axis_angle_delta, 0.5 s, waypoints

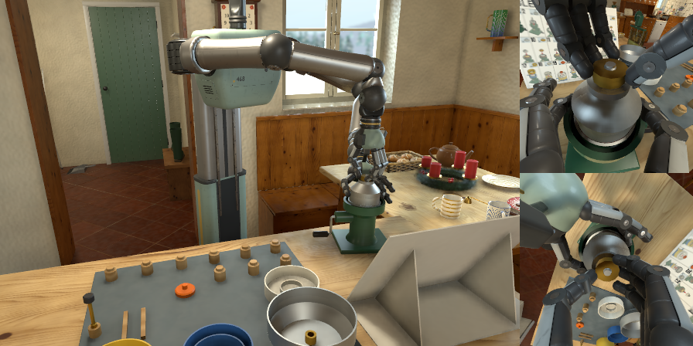R 590 79 236, 1 -4 -100, 99 16 0, 29, tips 0 -22 145, 23 18 145, 0 25 147, -23 16 145. L 589 85 172, 65 -69 -33, -72 -69 2, 84, tips 0 52 145, 23 -78 145, 0 -50 147, -23 -78 145. Base. Camera 1231 -857 607, -74 60 -31, 63 77 -2

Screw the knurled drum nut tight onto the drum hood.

right position: 0.1 0.3 0.0; rotation: -0.01 0.04 1.00 24.4; gripper: 3.1; thumb: 0.0 -0.1 0.0; index: 0.0 0.1 0.0; middle: 0.0 0.1 0.0; ring: 0.0 0.0 0.0
left position: 0.0 0.1 0.0; rotation: 0.37 -0.44 0.82 0.4; gripper: 6.9; thumb: 0.0 -2.3 -0.1; index: 0.0 0.0 0.0; middle: 0.0 3.8 -0.6; ring: 0.0 0.0 0.0
base: 0.0 0.0 0.0
